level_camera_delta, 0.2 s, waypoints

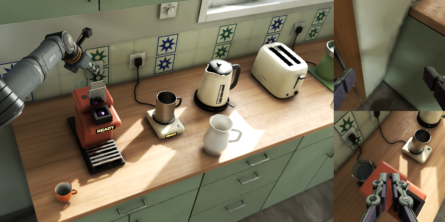R -171 762 972, 31 78 55, 88 -1 -48, 7. L -789 1144 918, 45 54 71, 89 -21 -40, 106. Camera 1166, 8 69 72, 99 -12 0

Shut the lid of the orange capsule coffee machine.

R494516513502499500501 L501500500500500500500
